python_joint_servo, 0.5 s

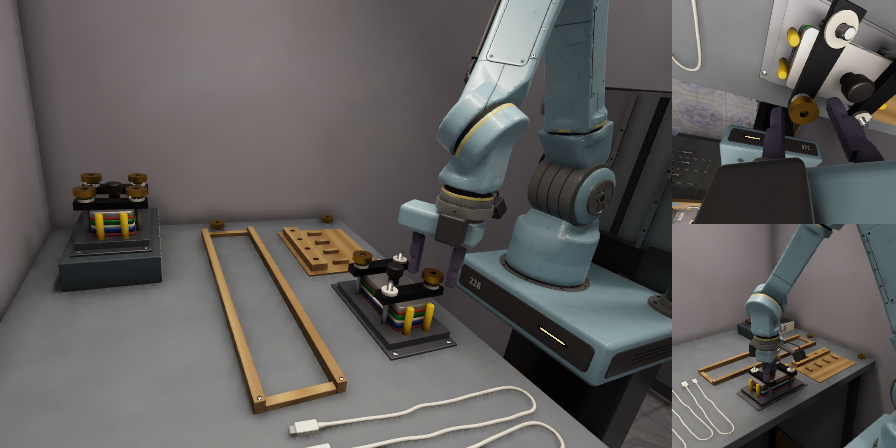R joints -1 21 19 130 -22 36 -10, 416 106 89, -1 0 -100, 51 -86 0, 43. Torso joints 515. Camera 769 461 318, -42 -84 -34, -91 41 11
arm.servo_j([-0.014, 0.375, 0.331, 2.263, -0.393, 0.626, -0.175])
arm.gripper.move(0.043)
torso.move(0.515)

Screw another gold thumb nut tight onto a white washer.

arm.servo_j([0.287, 0.396, 0.642, 2.314, -0.618, 0.639, -1.085])
